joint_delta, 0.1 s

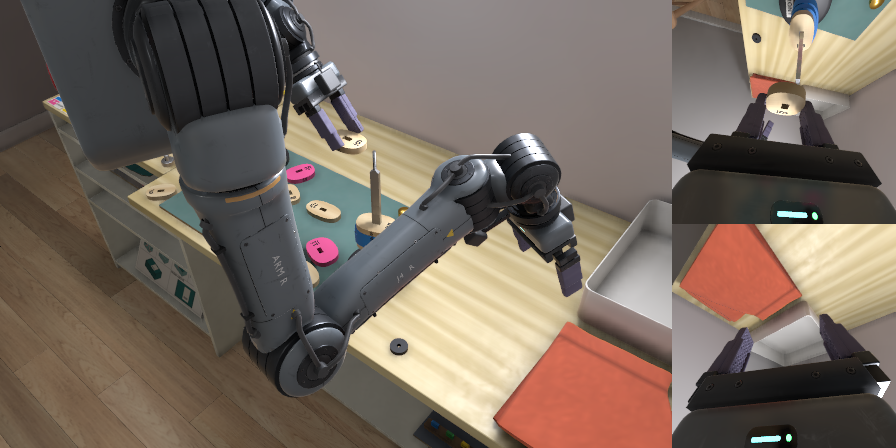R joints -2 6 -15 113 29 -90 -12, 469 -215 287, 34 0 -94, 0 100 0, 94. L joints 45 78 -85 140 -28 -25 64, 302 161 348, 30 -53 -79, 87 50 0, 48. Torso joints 747. Base. Camera -22 -716 948, 24 72 -65, 93 -37 -7

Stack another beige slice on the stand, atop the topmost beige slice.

L502458507496498430572491 B500500500
